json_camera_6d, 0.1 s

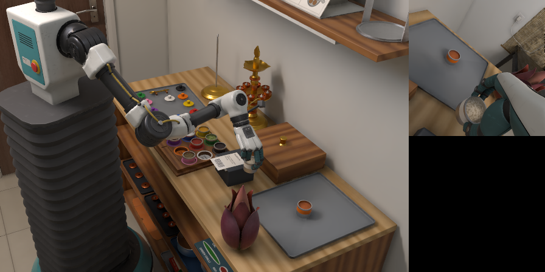R 166 91 1645, -1 83 56, 48 49 -73, 43, tips 15 15 124, 24 73 125, 6 73 125, -10 40 57, -21 40 52. Base. Camera 1924, 2 -83 -56
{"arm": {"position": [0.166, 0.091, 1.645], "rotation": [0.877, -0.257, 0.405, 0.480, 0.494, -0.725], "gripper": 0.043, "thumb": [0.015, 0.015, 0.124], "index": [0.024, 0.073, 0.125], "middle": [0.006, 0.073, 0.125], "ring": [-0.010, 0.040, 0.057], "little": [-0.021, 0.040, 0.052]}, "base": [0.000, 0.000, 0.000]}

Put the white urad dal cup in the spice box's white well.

{"arm": {"position": [0.143, 0.059, 1.688], "rotation": [0.813, -0.315, 0.489, 0.581, 0.459, -0.671], "gripper": 0.028, "thumb": [0.017, 0.038, 0.120], "index": [0.023, 0.061, 0.123], "middle": [0.005, 0.061, 0.121], "ring": [-0.010, 0.042, 0.056], "little": [-0.021, 0.040, 0.051]}, "base": [0.000, 0.000, 0.000]}
